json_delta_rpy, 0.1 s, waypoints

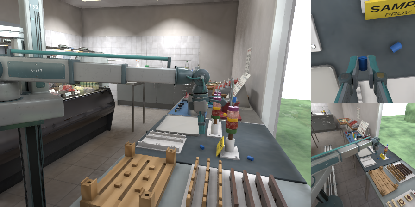R 623 626 880, 11 6 -99, 44 -90 0, 13. Base. Camera 1110 -117 1167, -71 67 -20, 68 73 3

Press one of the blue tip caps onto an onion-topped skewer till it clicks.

{"arm": {"position": {"x": -57.1, "y": -10.9, "z": 36.0}, "rotation": {"roll": -4.9, "pitch": 9.8, "yaw": -12.2}, "grip": 0.00}}
